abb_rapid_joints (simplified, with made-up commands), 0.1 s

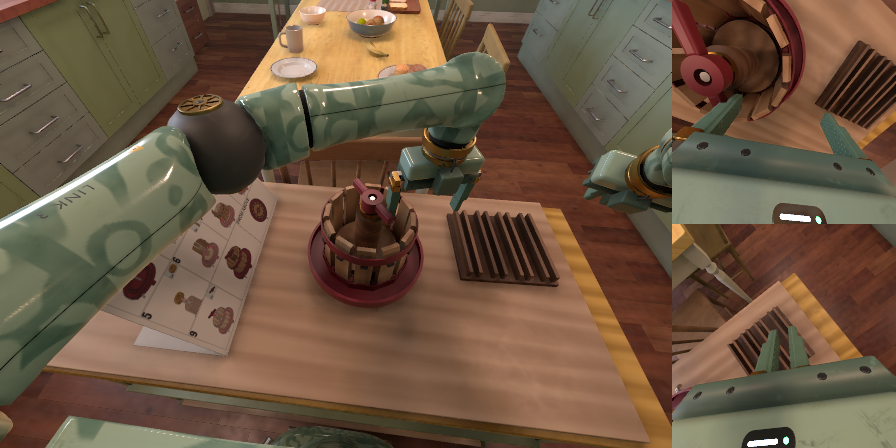R joints 98 70 -95 108 78 -82 94, 565 -420 234, 52 -23 -82, -42 -91 -1, 14. L joints 95 -11 -86 58 119 -111 121, 512 -108 222, 1 -1 -100, 27 -96 1, 110. Torso joints 288. Base. Head 7 52. Camera 162 8 596, 62 7 -78, 12 -99 0
T_ROB_R: MoveAbsJ [97.7,69.9,-95.3,107.7,78.2,-81.6,94.2], v10, fine, tool0;
T_ROB_R: g_MoveTo 14.1;
T_ROB_L: MoveAbsJ [94.8,-11.1,-85.9,58.3,119.0,-110.8,120.5], v10, fine, tool0;
T_ROB_L: g_MoveTo 109.9;
Set_torso [287.7];
Set_base [0.0,0.0,0.0];
Set_head [6.8,51.7];

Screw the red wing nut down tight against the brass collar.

T_ROB_R: MoveAbsJ [97.7,69.9,-95.3,107.7,78.2,-81.7,94.3], v10, fine, tool0;
T_ROB_L: MoveAbsJ [95.5,-1.9,-87.7,71.9,120.9,-110.0,130.7], v600, fine, tool0;
T_ROB_L: g_MoveTo 110.0;
Set_base [0.0,-0.1,0.0];
